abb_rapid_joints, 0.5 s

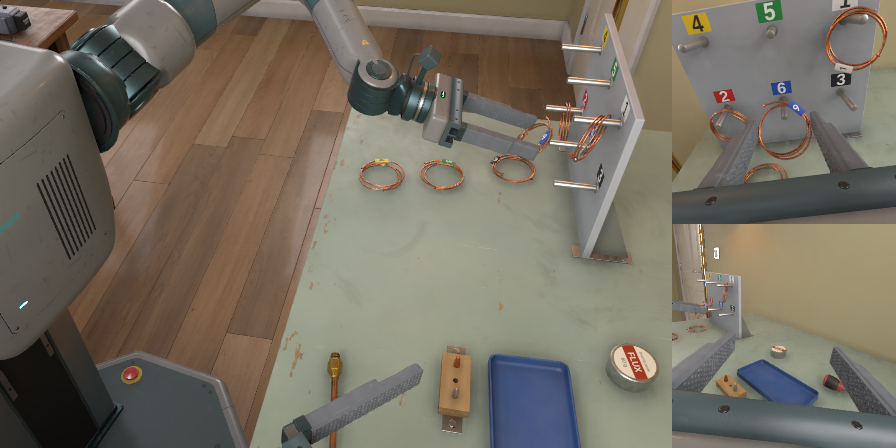R joints 33 17 -4 124 -115 69 -10, 643 -87 181, 59 80 -7, 80 -59 -6, 128. L joints -43 99 26 131 -2 -56 -78, 636 495 110, 95 18 -25, 19 -98 0, 70. Torso joints 529. Camera 638 -363 685, -26 68 -69, 94 35 0
T_ROB_R: MoveAbsJ [32.6,16.9,-3.9,124.1,-115.1,69.1,-9.6], vmax, fine, tool0;
T_ROB_R: g_MoveTo 128.0;
T_ROB_L: MoveAbsJ [-43.3,99.2,25.5,131.1,-1.8,-55.9,-77.5], vmax, fine, tool0;
T_ROB_L: g_MoveTo 70.4;
Set_torso [529.1];

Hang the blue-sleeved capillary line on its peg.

T_ROB_R: MoveAbsJ [32.7,16.9,-3.9,124.3,-115.1,69.1,-9.5], vmax, fine, tool0;
T_ROB_L: MoveAbsJ [-56.3,108.4,26.9,121.9,-20.2,-58.2,-57.6], vmax, fine, tool0;
T_ROB_L: g_MoveTo 85.4;
